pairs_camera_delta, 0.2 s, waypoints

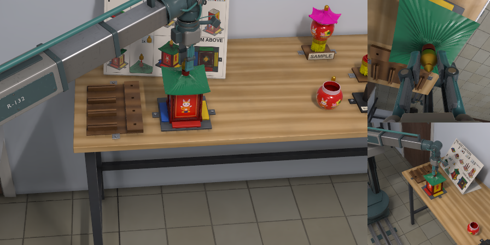R 7 -179 1839, -3 75 66, 50 58 -64, 25. Base. Camera 1284, 3 -75 -66

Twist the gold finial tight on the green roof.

position x=+0 y=+0 z=+0 rotation rx=-0.2 ry=+5.2 rz=+4.6 grip=-12 | base forward=+0 left=+0 turn_left=+0.0
